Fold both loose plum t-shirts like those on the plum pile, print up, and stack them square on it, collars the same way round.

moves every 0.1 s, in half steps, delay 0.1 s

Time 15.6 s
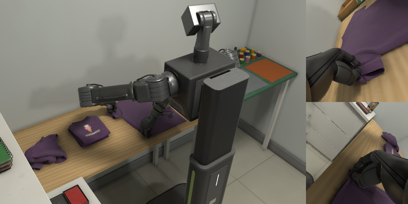C536 R507796574499600500419499441000t514541600i521549605m504549604r490546602l477547592e571732644 L453796618500600500445500417000t513456598i520451605m503452604r490455602l477453592e441711539

R507504505i497478489 L504504505i497523489r500502500
Ri498477489 Lm502510496l500501500
Rt506527481 L504502503t506477484
Li497523489l500501500
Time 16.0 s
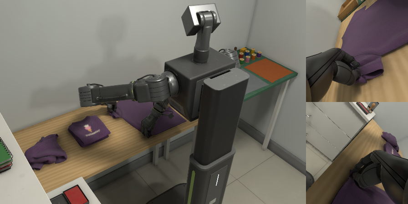C536 R507796574499600500419499441000t513541600i518550605m502548604r490544603l477546592e571732645 L453796619500600500445500417000t512456598i519451605m502453604r490456602l477455592e441711540

Rt506528481 Lm501510495
Rl500499500 Lr500501500
Ri498476489m502489495r500499500
Rt506528480 Lm500511495
Li497524488
Rt505529479i498475488m501488494r500498499l500499500
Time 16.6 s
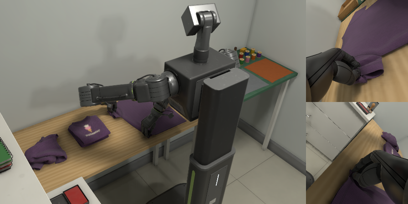C536 R508796574499600500419499441000t513541601i518550606m503547605r490544603l476544592e572732645 L454796619500600500445500417000t512456599i519451605m503453605r490458602l477456592e441711540

Lt506476483l500501500
hold
Rr500499500
R503504501 L502500499500502500500
R504500503 L503488501502504499500
R504494503 L505472502505508496500
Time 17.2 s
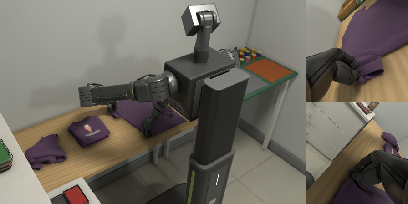C536 R508796574499600500419499441000t513541601i518550606m502547605r489542602l476544592e572732645 L454796619500600500444500417000t512456599i519451605m502453605r490458602l477457592e441711540

R504488503 L509458505507512492500
R505484502 L512450505507514492500
R507482501498500501500 L517448507504514494500
R508482503 L521448512500514500500
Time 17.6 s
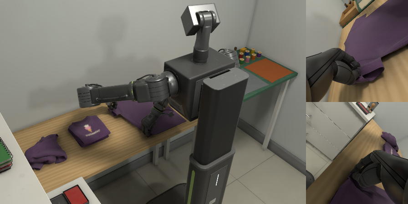C536 R508794575500600500419500441000t513541601i518550606m502547605r490542602l476544592e572731645 L455790620504600503439505421000t512456599i519451606m502453605r490458602l477457592e441710538

R509482505495500504500 L528448517496514506500
R510482506495500507500 L536448523490516512500e498456541
R512484507494500510500 L543450528487516515500
R513486509492500511500 L550456534485518519500
